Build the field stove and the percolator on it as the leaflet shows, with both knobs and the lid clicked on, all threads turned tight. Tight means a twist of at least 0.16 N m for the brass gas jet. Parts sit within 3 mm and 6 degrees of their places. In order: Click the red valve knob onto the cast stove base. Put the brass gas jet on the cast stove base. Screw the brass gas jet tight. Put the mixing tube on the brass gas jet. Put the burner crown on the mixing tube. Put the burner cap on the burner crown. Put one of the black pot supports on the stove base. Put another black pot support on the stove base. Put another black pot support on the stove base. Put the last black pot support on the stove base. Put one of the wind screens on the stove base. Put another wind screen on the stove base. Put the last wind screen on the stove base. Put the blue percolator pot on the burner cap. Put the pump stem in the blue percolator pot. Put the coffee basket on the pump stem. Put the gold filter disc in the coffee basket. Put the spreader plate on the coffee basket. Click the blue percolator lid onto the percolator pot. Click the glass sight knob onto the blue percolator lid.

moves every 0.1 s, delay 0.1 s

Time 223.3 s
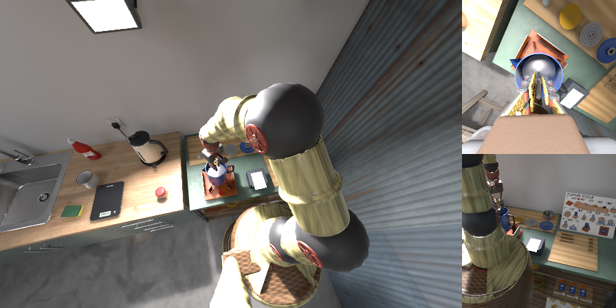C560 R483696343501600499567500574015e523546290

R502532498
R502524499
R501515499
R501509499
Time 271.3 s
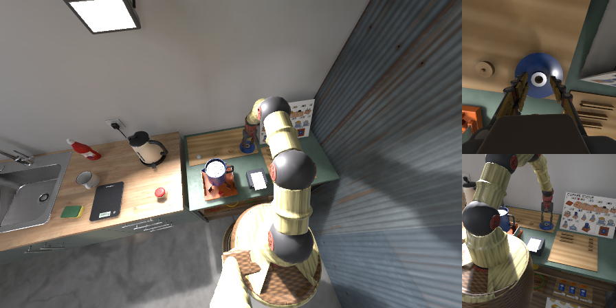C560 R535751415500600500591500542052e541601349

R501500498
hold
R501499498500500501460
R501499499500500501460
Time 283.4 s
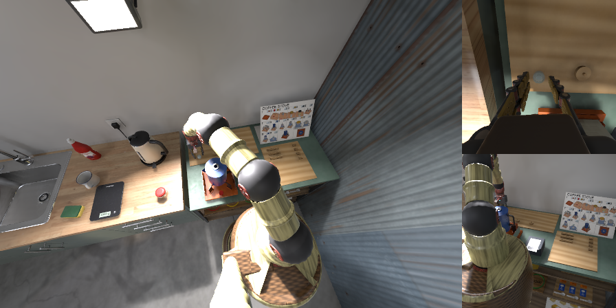C560 R444748391500600500595500530045e490604332

R501512499
R501508499
hold
R501499499
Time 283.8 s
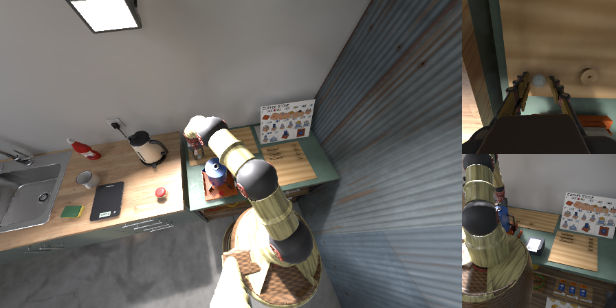C560 R444753391500600500595500530045e489609333

R501497499500500501460
R501498499500500500460
R501498499500500500460
R501499499
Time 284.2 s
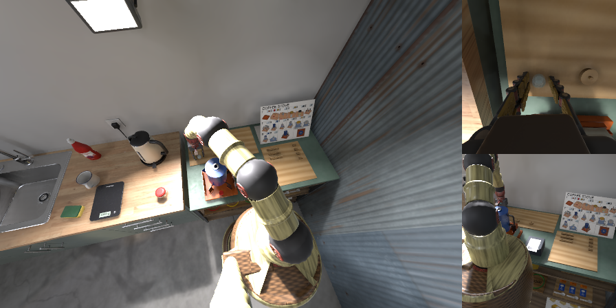C560 R444753391500600500595500530043e489609333

R501498499500500500460
hold
hold
R502498499
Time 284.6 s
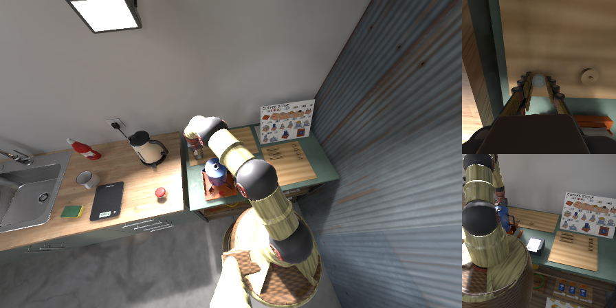C560 R444753391500600500595500530030e489609333

hold
hold
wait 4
R501497499
hold
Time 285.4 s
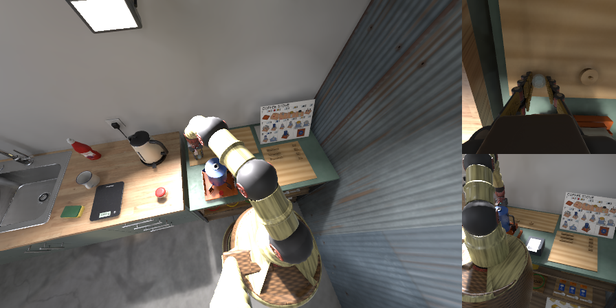C560 R444753391500600500595500530030e489609333

hold
hold
R501489499
R501478499
R501464499
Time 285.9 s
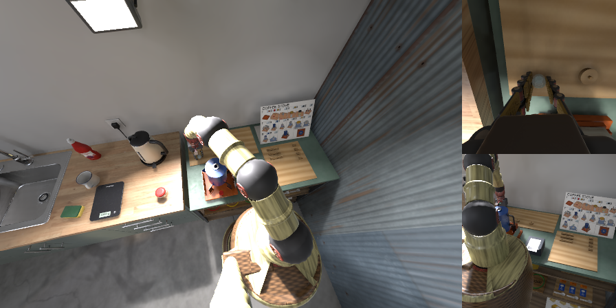C560 R444752391500600500595500530030e490608333

R502456498500500500500
R501448499
R502446498
R505447495
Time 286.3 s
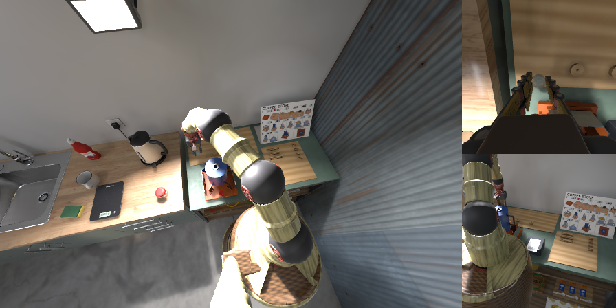C560 R444735391500600501595500531030e492595329

R510450489
R518454481
R524457474
R528461469
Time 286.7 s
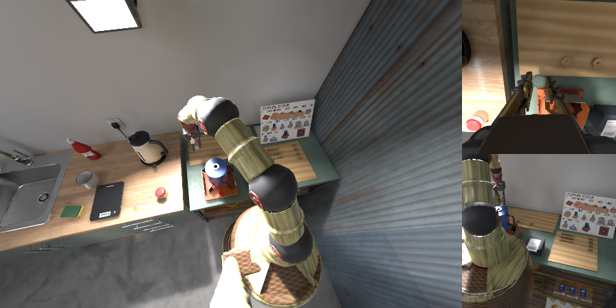C560 R448714387500600501595500531030e499578322

R529464466
R530468465
R531469465
R531470465
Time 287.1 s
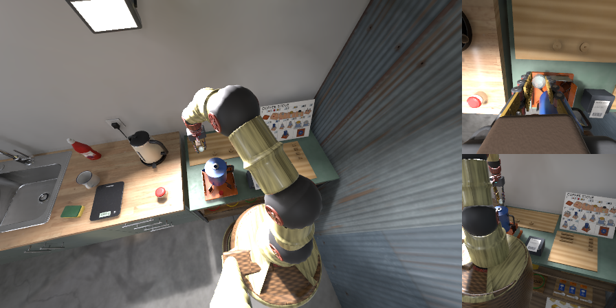C560 R459699374499600501595501531030e508561310

R531470465
R531471466
R529474468
R524482473
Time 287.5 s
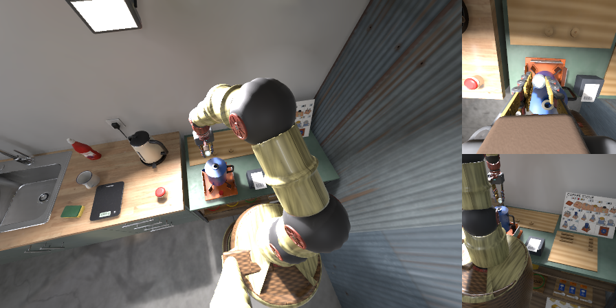C560 R472687359499600501595501531030e520548296

R518492480
R511503489
R505509495
R503507497
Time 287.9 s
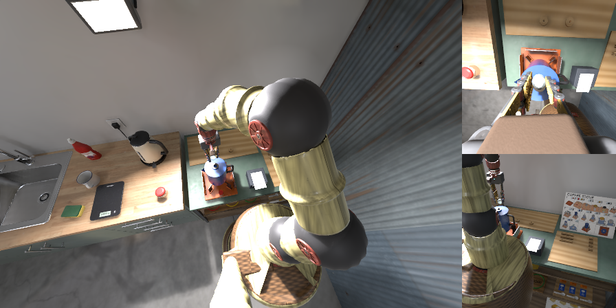C560 R480684351500600500595500531030e524544290

R502502498
hold
hold
hold
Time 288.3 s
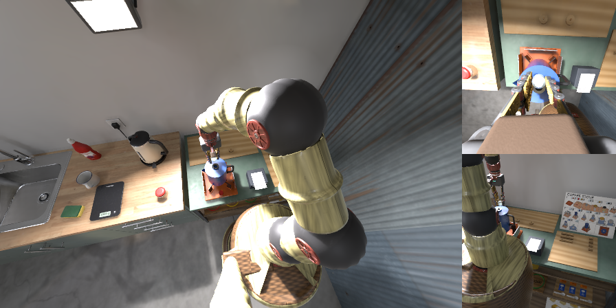C560 R480686350500600500595500531030e525544289

R501498499
R502499495
R504500487
R506501481
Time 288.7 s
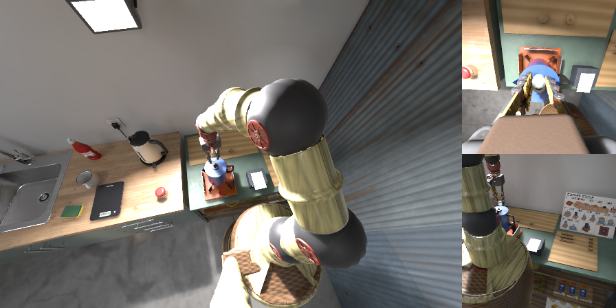C560 R480686350500600500595500530030e525544289

R506501480
R505502485
R503503493
R501505499
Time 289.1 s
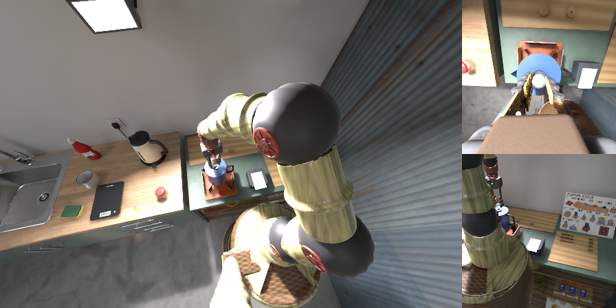C560 R482687343500600500595500531030e526543286

R500505501
R501503499
R502500498
hold
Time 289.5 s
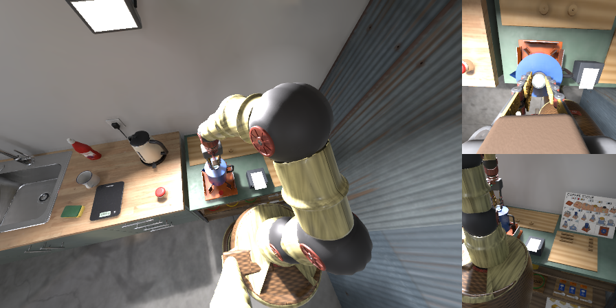C560 R482690343500600500595500530030e526544287

hold
hold
hold
hold
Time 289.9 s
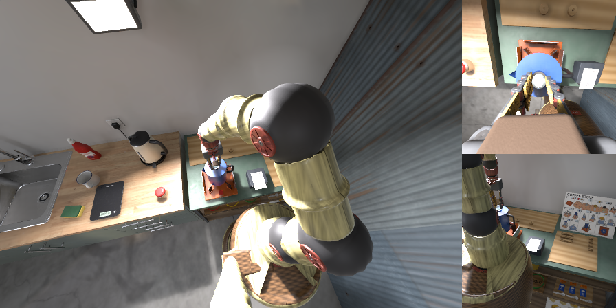C560 R482690343500600500595500531030e526544287

R501499499
hold
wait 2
R502501499
R501503499500500500510
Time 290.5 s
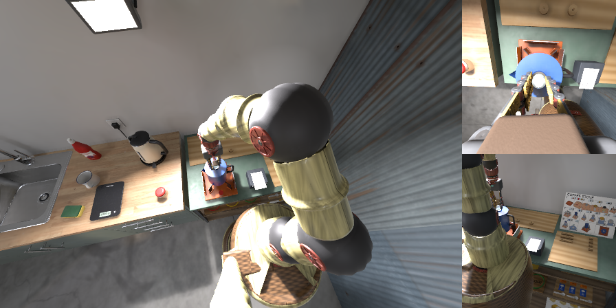C560 R482690343500600500595500531030e525544287

R501502499500500500509
hold
hold
hold
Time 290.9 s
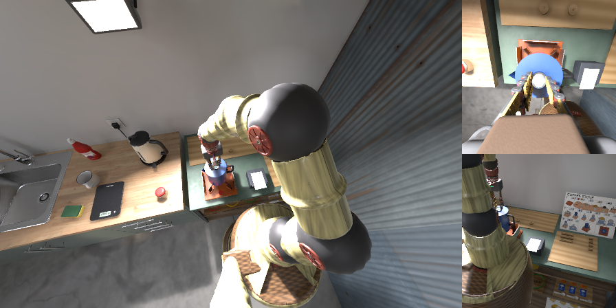C560 R482691343500600500595500531030e525544288

hold
R502498499
R502491499
R501485498
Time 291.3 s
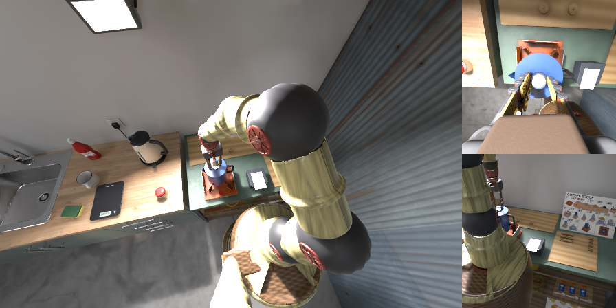C560 R482691343500600500595500531039e525544288

R501483499
R501485499
R501490500
hold
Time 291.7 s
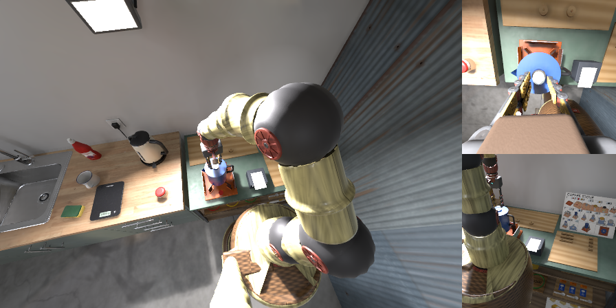C560 R482685343500600500595500531039e527542285

hold
R501498499500500500469
R501498498
hold
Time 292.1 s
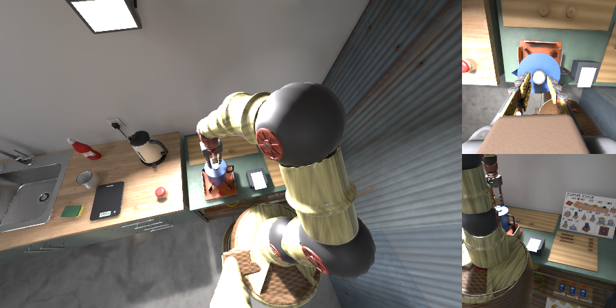C560 R482685343500600500595500531039e527542284

hold
hold
hold
hold
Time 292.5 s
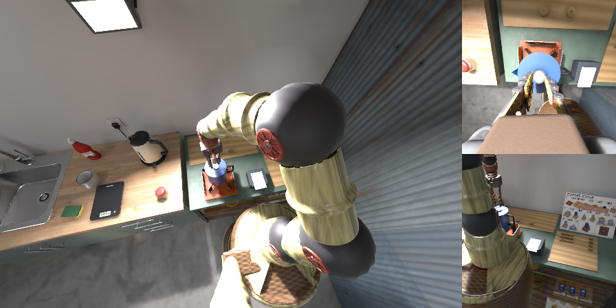C560 R482685343500600500595500531024e527542285

hold
R502499499
R502503499
R501508499
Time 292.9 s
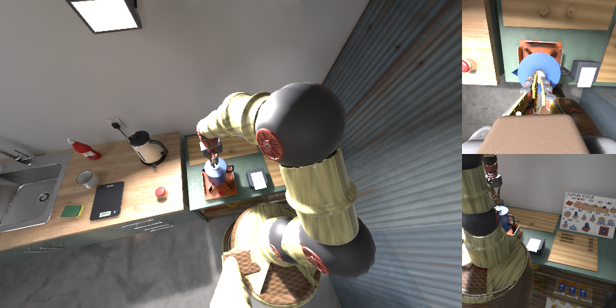C560 R482685343500600500595500531006e527542285

R501510499
R501512499
R501512499
hold
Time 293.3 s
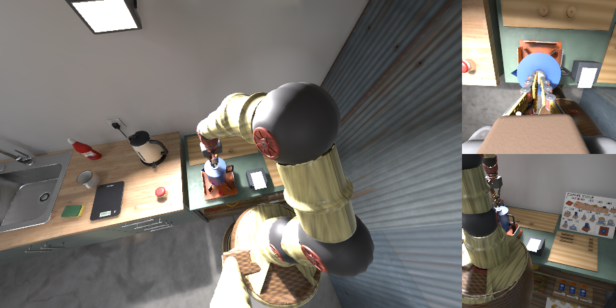C560 R481686344500600500595500531005e525543287

R501507499
R501502498
R501498498
R502494498500500501535
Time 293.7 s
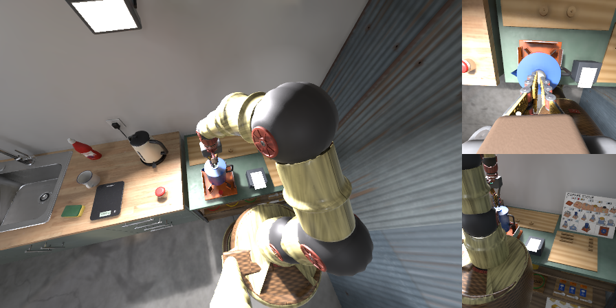C560 R481686344500600500595500531005e525543287

R502493498
hold
R502497498501500500500
hold
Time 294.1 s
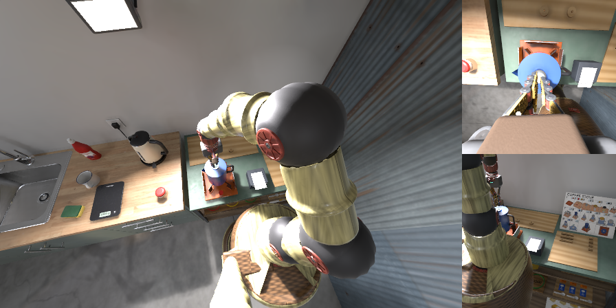C560 R482685343500600500595500531007e528542284

hold
hold
hold
hold
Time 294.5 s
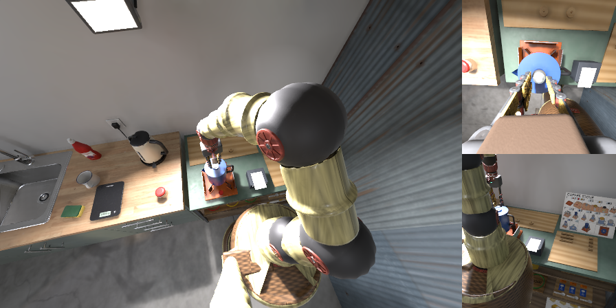C560 R482685343500600500595500531039e527542284

hold
R502499499
R502504499
R501509499
R501511499
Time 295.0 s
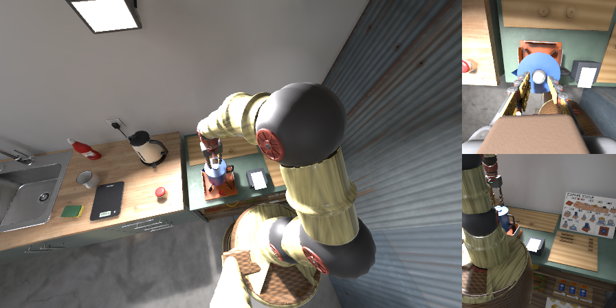C560 R482686343500600500595500531041e527542285

R501510499
hold
hold
hold
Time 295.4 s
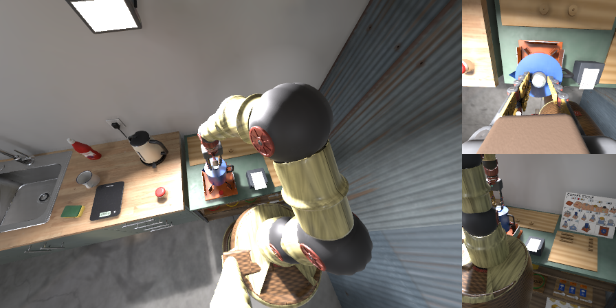C560 R482690343500600500595500531041e525544287

R502499498500500500460
R501499499
hold
hold
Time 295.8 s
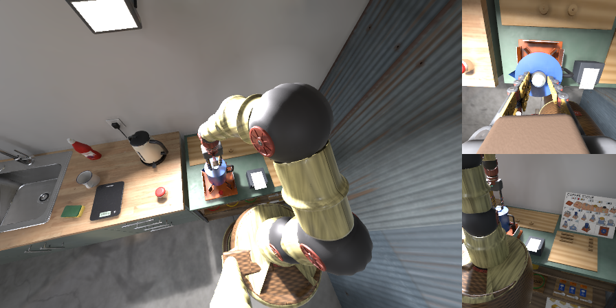C560 R482690343500600500595500531041e525544287

hold
hold
hold
hold
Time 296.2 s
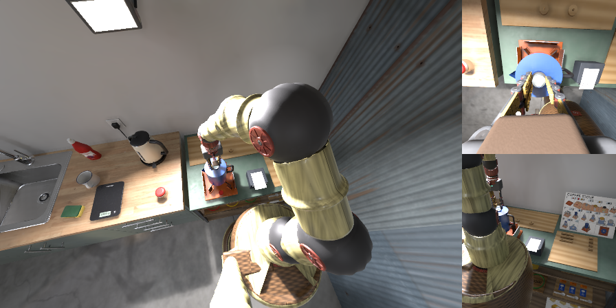C560 R482690343500600500595500531031e525544287

hold
hold
hold
R501497499
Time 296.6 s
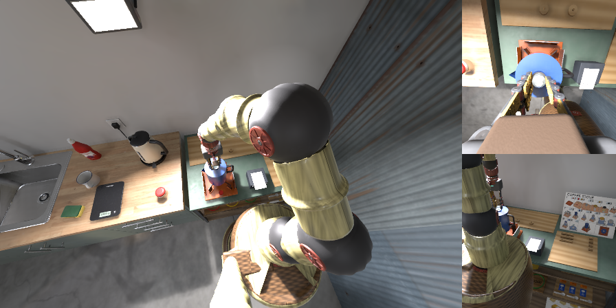C560 R482690343500600500595500530030e525544287

R501496499
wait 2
R503496499
R504496498
R503497498
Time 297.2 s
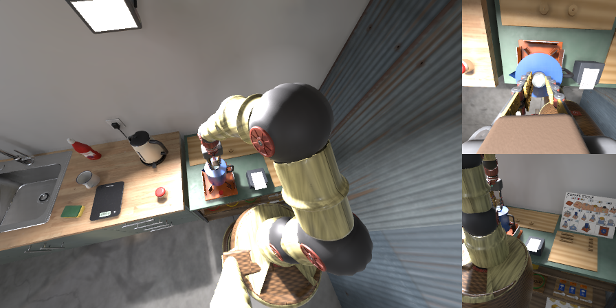C560 R483690343500600500595500531030e526544287

R502499499500500500512
hold
hold
hold
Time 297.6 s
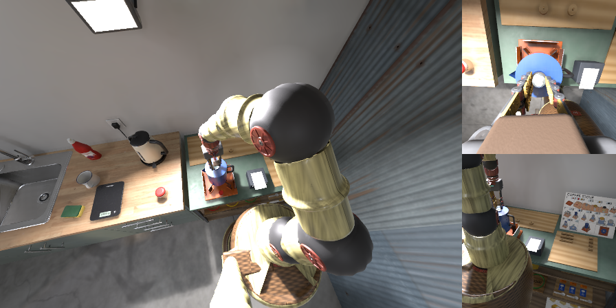C560 R483690343500600500595500531030e526544287

hold
hold
hold
hold
R501490499
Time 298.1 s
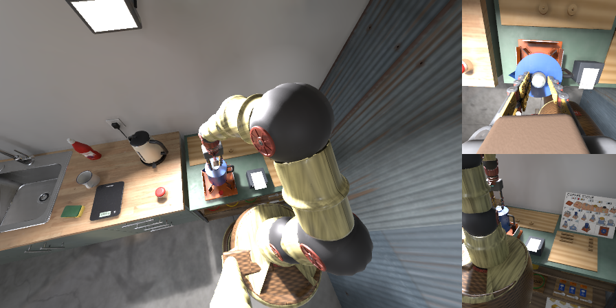C560 R483690343500600500595500531042e526544287

R501481499
R502473497
R503470493
R504470484
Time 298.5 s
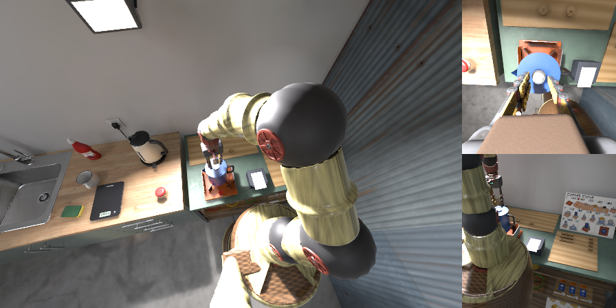C560 R483684342500600500595500531042e528541283

R506473473500500500528
R509477462
R511482455
R510486456
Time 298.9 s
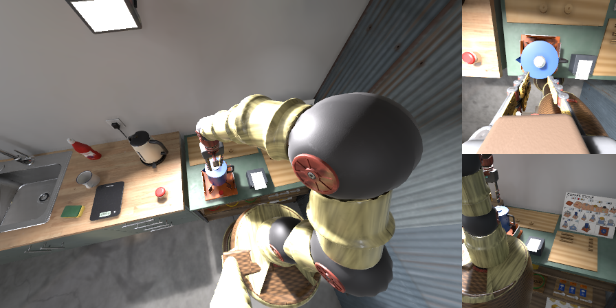C560 R485673332500600501595500531042e537536270

R509488461
R507492471
R505494481
R503497490
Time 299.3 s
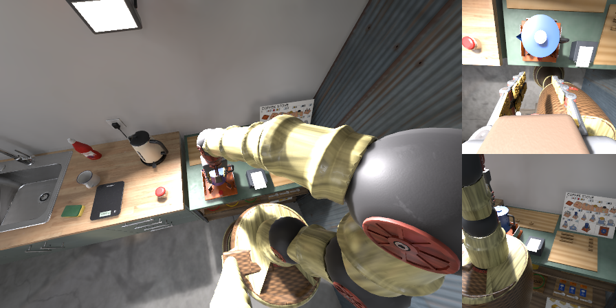C560 R488668317500600501595500531066e546533259

hold
hold
R501498499
hold
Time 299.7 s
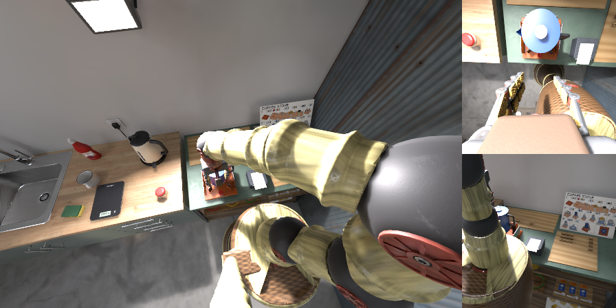C560 R489668314500600500595500531070e547533258

hold
R502498498
hold
R501498499
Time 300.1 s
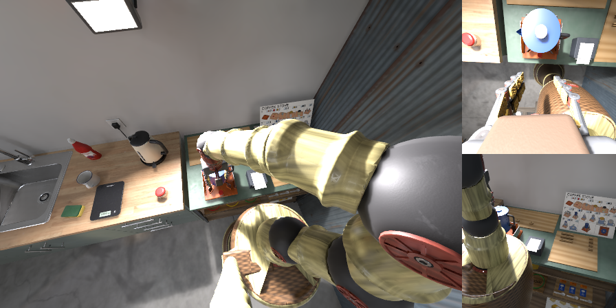C560 R489668314500600500595500531070e547533257

hold
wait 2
R500502506500500500476
R498506515
R495511526
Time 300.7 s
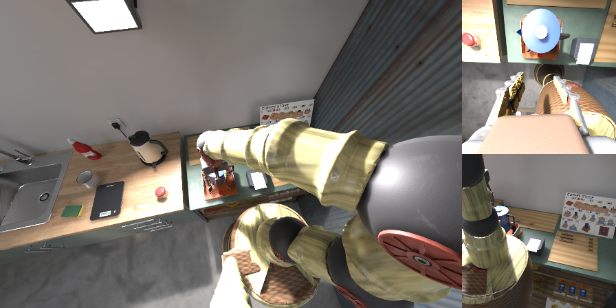C560 R489668315500600500595500531070e546533259

R493514533
R492517538
R493518539
R495517533
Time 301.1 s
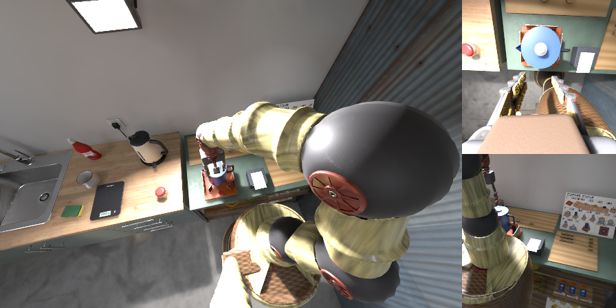C560 R485674329500600499595500531056e536536271

R497514526
R498511518
R500509512
R501505506
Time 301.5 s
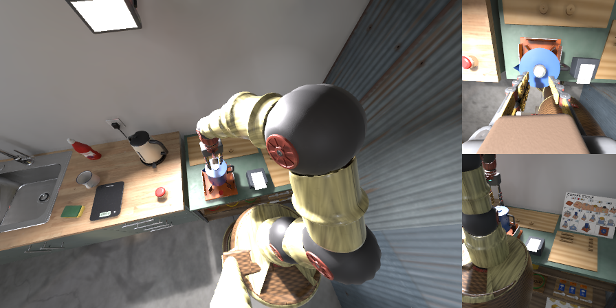C560 R483681341500600499595500531046e529540281

hold
hold
hold
R501506499
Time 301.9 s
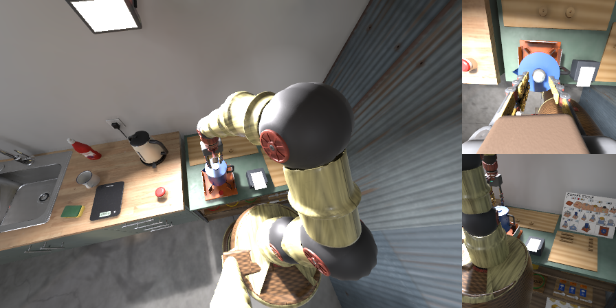C560 R483683343500600500595500531046e528541283

R501514499
R501516499
R501511499
R502505498
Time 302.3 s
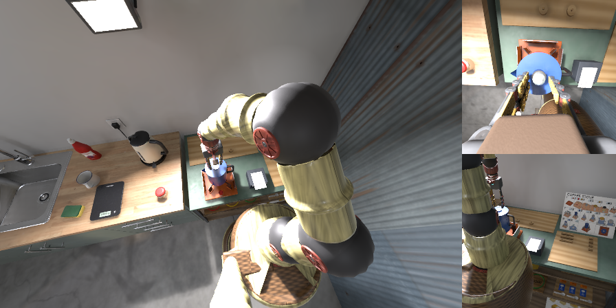C560 R483688343500600500595500531046e526543286

hold
hold
R501498499500500500460
R501499500500500500460
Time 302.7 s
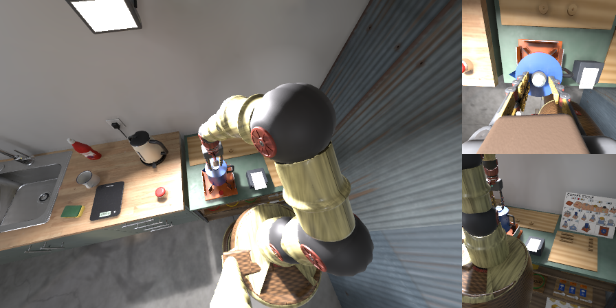C560 R483690342500600500595500531046e526543287

R501499500500500500460
hold
R501498498500500500460
R502498498500500500462
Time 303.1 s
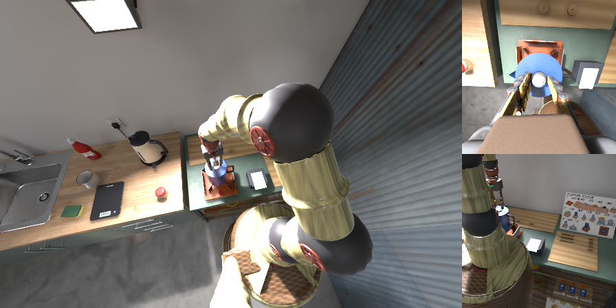C560 R483690343500600500595500531038e526544287

hold
hold
hold
hold
